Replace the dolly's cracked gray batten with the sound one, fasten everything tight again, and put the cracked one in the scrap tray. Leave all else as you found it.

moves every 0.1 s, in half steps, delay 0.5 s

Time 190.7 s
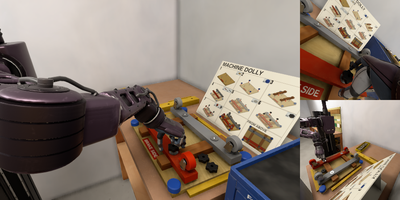C524 R508588355500600500599500513039t513504605i512574606m505536558r491535551l482534545e463524290

R454502449m500500501r500500501
R429500474
R426500525i501496500
R467498569
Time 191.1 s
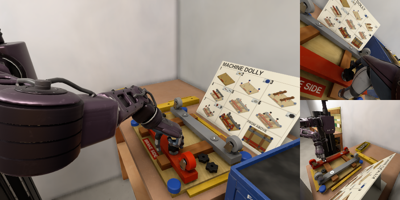C524 R506589355500600500599500513039t512504605i512575606m505536562r492534554l482533549e463524290

R521500580
R564502537
R574502479i501505500
R531500432
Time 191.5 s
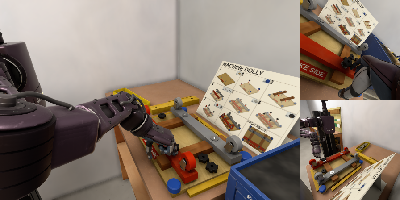C524 R498589349500600500599499512040t512504605i511576605m505536563r492534555l482533550e457525283

R481500419i498504500e444494436
R437500465500502500500
R428498524i498494501
R468500571i499496500
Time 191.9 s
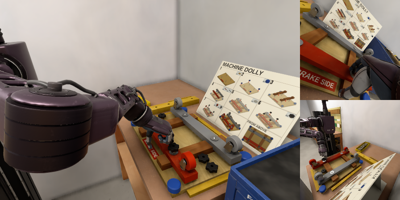C524 R501589359500600500599500513037t512504605i514570605m505536563r492534556l482533550e464526292

R519500581i501496500
R562502538i502501500
R574502479i501505500
R533500431i500505500
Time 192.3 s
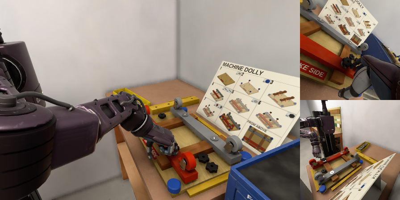C524 R498589349500600500599500512041t512504605i512578605m505536563r492534556l482533550e457525283

R481500419i498505500
R436500463i498499500
R428500524i498495500e506498504
R470500570i499496500
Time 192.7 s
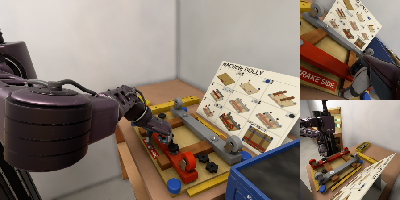C524 R501589360500600500599500513036t512504605i514569606m505536563r492534556l482533550e464526292

R521500580
R564500537i502501500
R574502479i502505500
R534500433i501506500
